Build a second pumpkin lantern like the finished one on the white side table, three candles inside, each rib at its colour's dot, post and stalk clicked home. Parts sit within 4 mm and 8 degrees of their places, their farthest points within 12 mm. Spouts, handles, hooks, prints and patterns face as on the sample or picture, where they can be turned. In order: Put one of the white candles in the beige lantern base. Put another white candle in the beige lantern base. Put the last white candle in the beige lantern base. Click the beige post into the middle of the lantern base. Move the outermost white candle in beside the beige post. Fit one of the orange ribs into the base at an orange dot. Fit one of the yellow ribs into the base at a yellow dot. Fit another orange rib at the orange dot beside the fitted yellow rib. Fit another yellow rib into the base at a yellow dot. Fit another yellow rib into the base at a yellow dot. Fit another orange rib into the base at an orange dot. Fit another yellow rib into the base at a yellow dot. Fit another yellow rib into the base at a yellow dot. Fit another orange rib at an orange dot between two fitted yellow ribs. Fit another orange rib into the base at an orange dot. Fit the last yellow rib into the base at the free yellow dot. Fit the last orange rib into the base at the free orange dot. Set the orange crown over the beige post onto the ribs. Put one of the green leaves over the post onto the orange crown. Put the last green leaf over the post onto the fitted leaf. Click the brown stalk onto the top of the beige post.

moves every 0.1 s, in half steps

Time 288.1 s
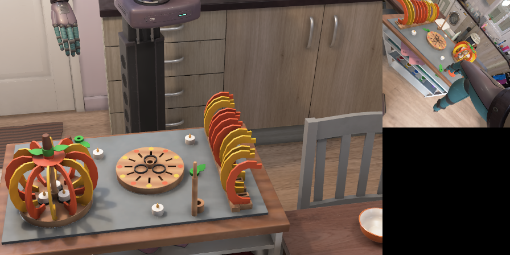C534 R404708676500600500538500407096t515488623i521606624m504606625r487607622l472604602e438598744

R501500502
B504500500
B514500500
B528500499
B541500499
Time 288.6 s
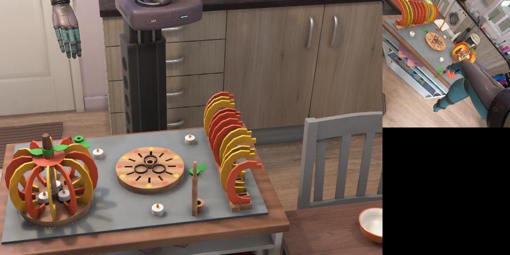C534 R406708670500600500537500407096t515488623i521606624m504606625r487607622l472604602e440598739

B551500499
B558500499
B561500499
B560500499
B556500499
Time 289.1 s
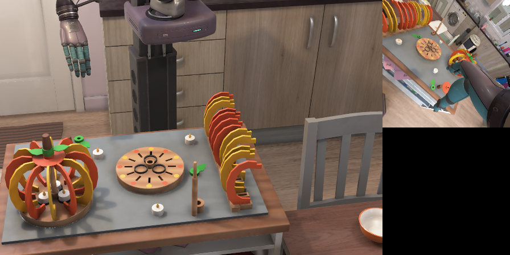C534 R418709639500600500537500407096t515488623i521606624m504606625r487607622l472604602e452598710

B548500499
B538500499
B526500499
B513500499
hold
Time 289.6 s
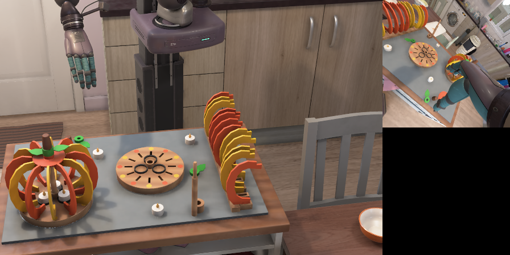C534 R424709625500600500537500407096t515488623i521606624m504606625r487607622l472604602e459598693

hold
hold
hold
hold
hold
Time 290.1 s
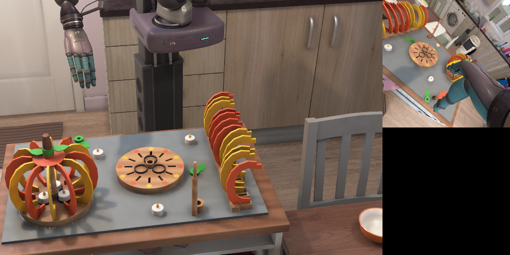C534 R423709626500600500537500407096t515488623i521606624m504606625r487607622l472604602e458598694

hold
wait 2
Rr500497501
Ri501500500m501500500r500476499l501488505
Ri502500500m502500500r501442481l505457504
Rr502440455l507437481
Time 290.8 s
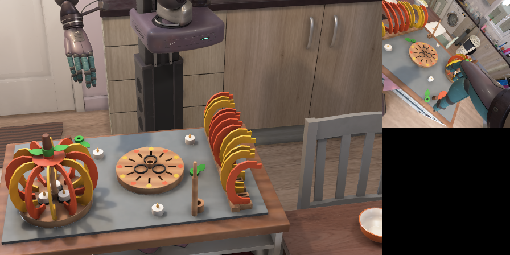C534 R423709626500600500537500407096t515488623i522605624m505606625r487563614l475576609e458598693

Ri502500500r502461450l505449456
Rl503477457
Rr501499488
Rl500501491
R502506499t500508501i500489501m500492500r501501495l500501496
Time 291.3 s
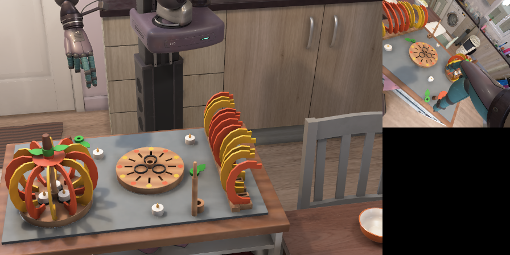C534 R423709626500600500537500407096t515488623i524605624m506606625r490540570l478538561e458598693

R504524489t500512501i500485501m500488500
R509550478t500514501i500487500m500488500r500500497
R512576466t500512500i500489500m500488500
R513592460t500513500i500488500m500488500
R513602455t500513500i500487500m500488500e438552444
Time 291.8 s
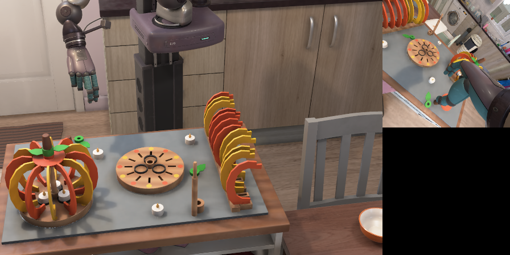C534 R425723619500600500537500407061t515508624i524582626m506586625r490540566l478539560e452603686

R513606455t500512500i500495500m501488500
R513606455t500504500i500495500m501495500
R515604456498498501500t500502500m500495500
R516600455t500499500i500499500m500499500
R515594461t500505499i500497499m500496499r500500499l501500499e447574457
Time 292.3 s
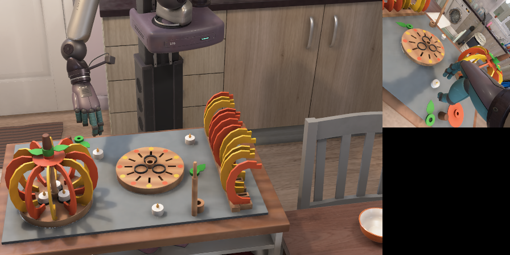C534 R428747608500600500538500407046t515516624i524576625m506577625r490540566l478539560e439618673

R511576469t500501500i500499500m500499500r499500500l501500500
R509554478t500506500i500497500m500497500r500500499l500500499
R504528489t500500501i500501500m500500501r500500501l500500501
Ri500501500r501500500
Rt500498500m500501500r500500501
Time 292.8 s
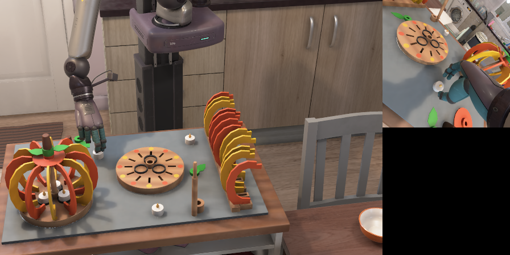C534 R430757604500600500538500407042t515519625i524575625m506575626r490540566l479539560e433628667

hold
Rl500500499
hold
Rr500500499
R501496504
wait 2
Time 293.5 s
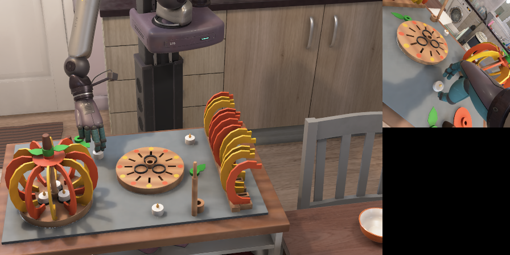C534 R430756605500600500538500407043t515518624i524575625m506576625r490540566l479539559e433627668

hold
R501510502
R501522502
R501530502
R500528503
R501522502
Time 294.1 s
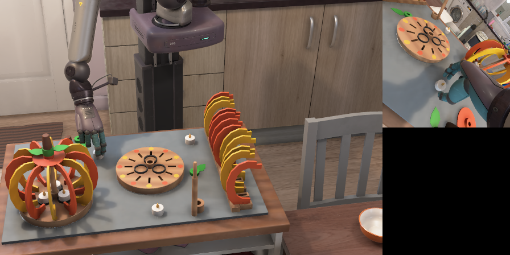C534 R429761605500600500538500407043t515518624i524575625m506576625r490540566l479539559e430631667

R502518503
hold
hold
hold
hold
R501500502t500505500i500495500m500495500
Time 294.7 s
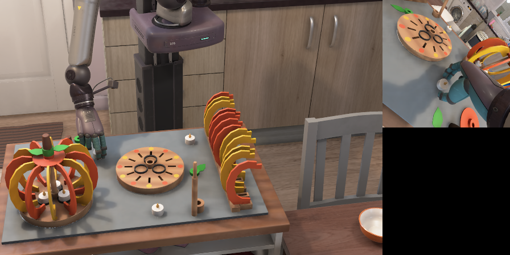C534 R430763605500600500538500407043t515518624i524575625m506576625r490540566l479539559e429633666

hold
R501502502t500505500i500495500m500495500
Rt500504500i500495500m500495500
Rt500504500i500495500m500495500
R501494502t500504500i500495500m500495500
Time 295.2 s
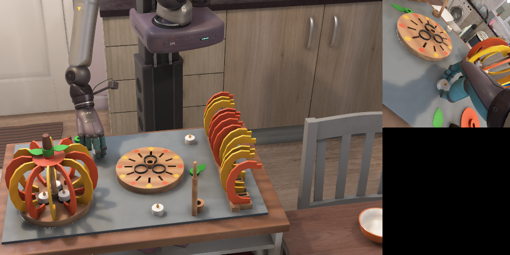C534 R430764605500600500538500407028t515524625i524567625m506568626r490540566l479539559e429633666

R501474502t499500500i500495500m500494500e509482508
R503452500t500504499i500499500m500498499
R518446491t501510498i499497499m500497498r500500498l500500499
R537454479t502517496i499496498m500496497r500500497l501500497
R564470459i499494498m500494498
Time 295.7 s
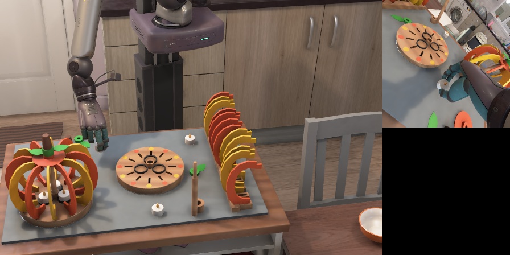C534 R433755602500600500538500407025t515526624i524566625m507567625r490540564l479539557e434627667

R582482446t501515496i499492498m499492498r500500497l501501497
R595492436r500500497e538502464
R598496434l500500498e537508462
R597500436r500500497l500500498e538512461
R593500440e543514460
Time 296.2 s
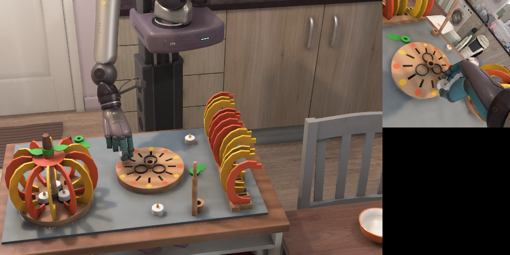C534 R454754587500600500538500407025t515526624i524566625m506566626r490540560l479540554e443627659

R577500449r500501497l500501498e538512464
R559500463
R533500480
Rr499501499l500501498
R502498499
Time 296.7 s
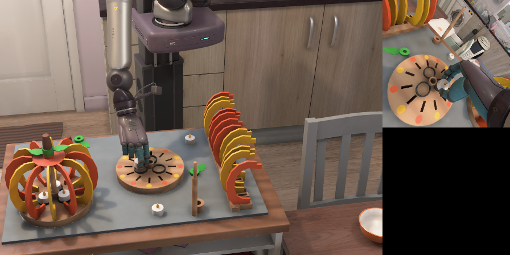C534 R464754581500600500538500407025t515526624i524566625m506566626r490541557l478541552e449629654

hold
Rr500501499
hold
R501500502
R501502502
R503504500
R503506500
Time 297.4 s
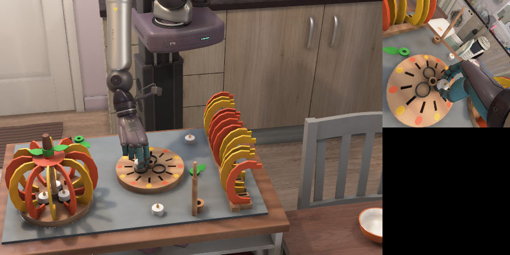C534 R464755580500600500538500407025t515526624i524566625m506566626r490542556l478542551e449629653

R504508502
R502510503
R502510503
R501508502t500514496r500501499
hold
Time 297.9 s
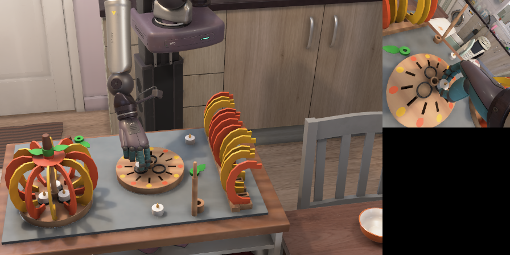C534 R465757580500600500538500407025t515526624i524566625m506566626r490542556l478542551e447632653

R500502503
hold
hold
hold
Rt500507499i499496499m500496499
R501494502t501500500i500499500m500499500
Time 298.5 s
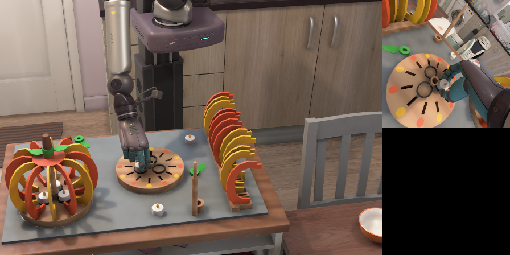C534 R465758580500600500538500407026t515525624i524566625m506566626r490543556l478542551e447632653

R501476502t500498500i500502500m500502500
R504456495t500496500i500505500m500504500
R511448472500504500500t500492500i500510500m500510500r500499502l500499501
R522456446500508500500t500493500r500498506l501498505
R531476419500510500500t500496500i500505500r500499504l500499504
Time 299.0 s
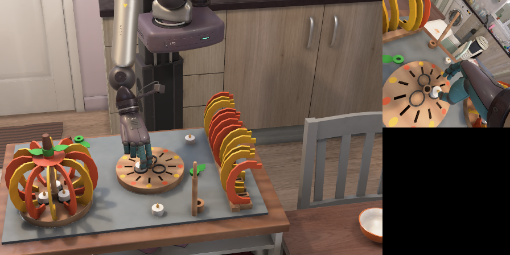C534 R467749574500600500535500406043t515517624i524576626m506575626r490541559l479540553e457627651

R535496403500512500500r500497504l501498504e585534450
R538512398500514500500t500501500m501500499r500499505l500499504e583554444
R538522398500514500500l501499504e582566446
R538526401498514501500l500501503
R533528407498512501500r500500502l500500502
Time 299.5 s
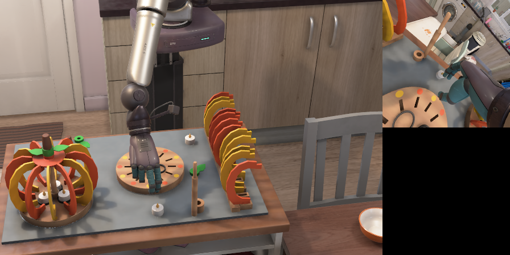C534 R475753551500600501525501403043t515518624i524576625m507576625r490540565l479539559e477638639

R528524424497510500500r500500501l500500501
R521518444497508500500
R511510469
hold
hold
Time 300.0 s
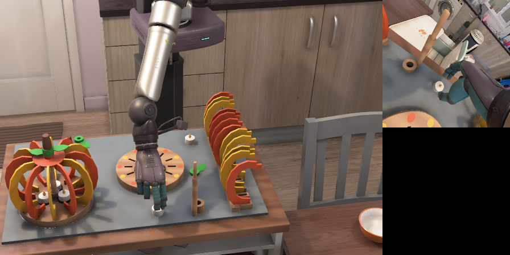C534 R479756541500600500521500402043t515518624i524576625m507576625r490540566l478539560e486649634

R500500503500500500500
hold
hold
R500510503
R500522503
R499530506
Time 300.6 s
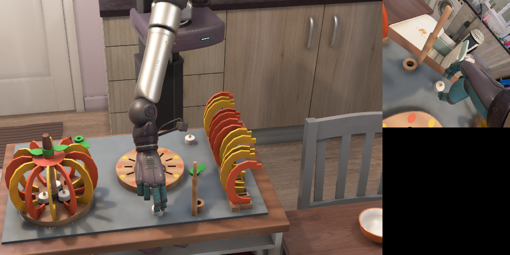C534 R479759541500600500521500402043t515518624i524576625m507576625r490540566l478539560e486651634

R500528503
R500522503
R500518503
hold
hold
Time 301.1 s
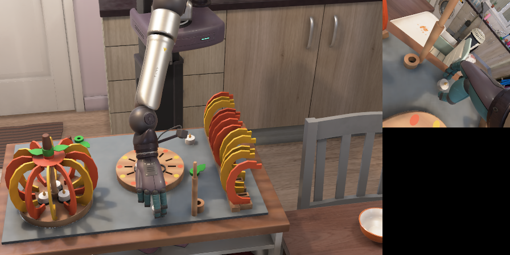C534 R479764541500600500521500402043t515518624i524576625m507576625r490540566l478539560e485654633

hold
R500500503t500505500i500495500m500496500
hold
R501502502t500505500i500495500m500496500
Rt500504500i500495500m500496500
Rt500504500i500495500m500496500
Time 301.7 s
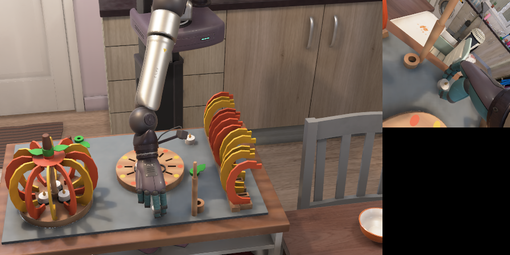C534 R479764541500600500521500402032t515523624i524570625m507571625r490540566l478539560e485655633

R500494503t500504500i500495500m500496500
R500474503t500504500i500495500m500496500e501484504
R499454506t500499500i500499500m500496501e506468511
R497446520t500502499i500498499m499500500e502452516
R499454541t501509498i499496499m500499499r500500499l501500499e491440522
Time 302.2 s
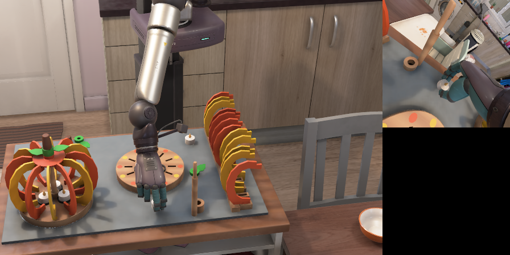C534 R479758542500600500521500402028t515524625i524566626m506567626r490540566l478539560e485650634

R497468570t501515497i499494499m500497498r500500497l501500497e470428530
R497482595t502516496i499492498m500494498e442422539
R497492612r500500497e407428546
R498498617t501514496i499490497m499492497r500500497l501500497e367446553
R498502607e337478556
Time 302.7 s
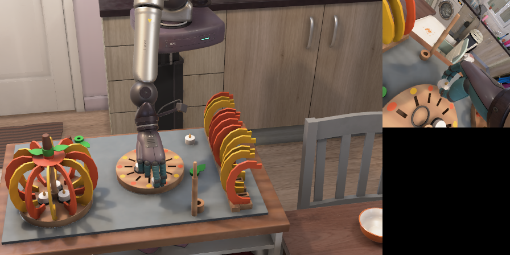C534 R478754562500600499521500402025t515527624i524566626m506567625r490540562l479539556e468633643

R500502593m500493498r500500497e333508558
R502498576i498492498r500500497l500500498e363520554
R504498565e401520545
R503500553
R503500533r499501498l500501499
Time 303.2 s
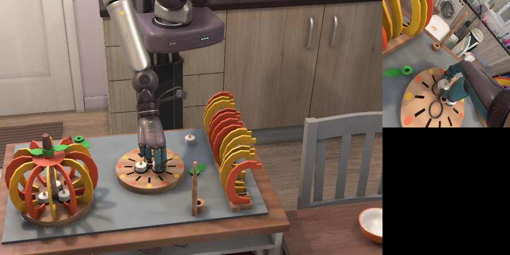C534 R478755579500600500521500402025t515527624i524566626m506567625r491539558l479539553e439636655

hold
hold
Ri499491498r500502499l500501499
hold
R500500503
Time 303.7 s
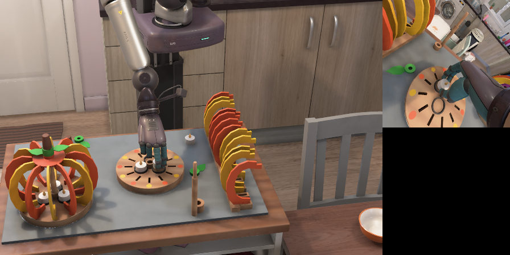C534 R478755581500600500521500402025t515527624i524566626m506567625r490542556l478541552e437637656

R501504504
R502508503r500501499l500501499
R502510503
R501510502
R500510503
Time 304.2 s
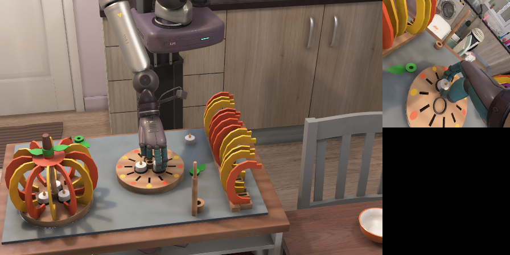C534 R478757581500600500521500402025t515527624i524566626m506567625r490543556l478542551e436639656

R500508503
hold
R501502502
hold
hold
R501498502t502513497i498493498m500494498
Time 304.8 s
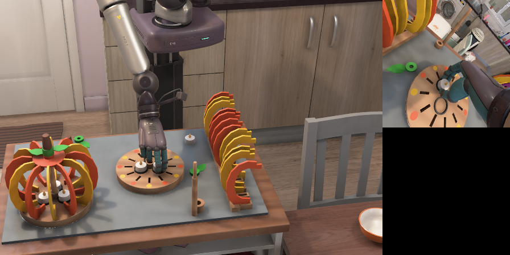C534 R478758581500600500521500402025t515526624i524565626m506567625r490543555l478542550e435640655

R500494503t501506499i499497499m500497499
R502474506t500499500i500501500m500501500
R505454514500498500500t500498500i501502500m500503500
R520448540500492500500t500496500i500504500m500505500
R536458571500484500500t500492500i500511500m500509500r500498502l500499501
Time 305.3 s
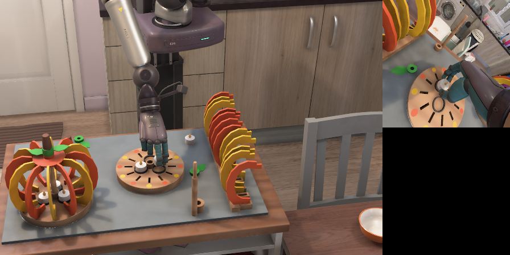C534 R479752583500600500523500403030t515524624i524568626m506570625r490543555l478542550e437634658

R550480595500478500500t500493500i499509500m500506500r500498506l501498505
R555498609500476500500t500496500i500505500r500499505l500498504
R557512612500474500500r500499503l501499506e451526527
R557520612500474500500r500500505e454536519
R558526609500474500500l501500504e458544511
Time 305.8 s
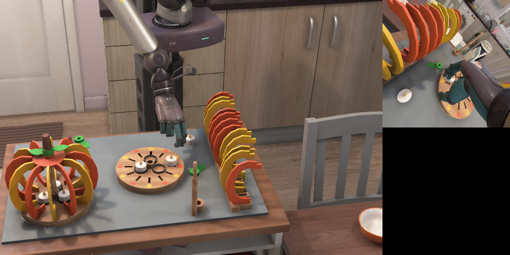C534 R491751606500600500540500408043t515518624i524576626m506576625r490540562l479540557e427636666

R554528605502476499500r500500504l500500502e462552506
R545524586502480499500e471548502
R532520566500486500500e479538498
R520512540500492500500l500500501
hold
